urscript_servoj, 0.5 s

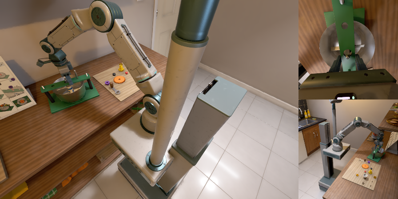R joints -4 39 24 87 -19 58 -44, 599 188 131, 1 -2 -100, 97 -22 1, 44. Torso joints 509. Base. Camera -166 336 678, 43 -52 -74, -72 -69 6
servoj([-0.0660, 0.6841, 0.4168, 1.5198, -0.3334, 1.0042, -0.7662])
rq_move(153)
set_torso([0.509])
set_base([0.000, 0.000, 0.0000])

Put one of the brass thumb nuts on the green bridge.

servoj([-0.0634, 0.6804, 0.4164, 1.5301, -0.3356, 0.9855, -0.7649])
rq_move(119)
set_base([0.000, 0.000, -0.0002])
